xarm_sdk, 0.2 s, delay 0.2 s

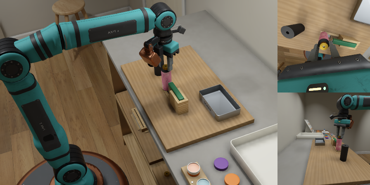R 534 -123 149, 1 -1 -100, 18 -98 1, 35. Camera -154 -1069 1033, 38 65 -65, 81 -57 -10
arm.set_servo_cartesian([534.3, -123.4, 149.2, 179.6, -0.3, 10.3])
arm.set_gripper_position(267)

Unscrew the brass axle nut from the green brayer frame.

arm.set_servo_cartesian([533.7, -123.8, 149.5, 180.0, -0.2, 9.5])
arm.set_gripper_position(5)
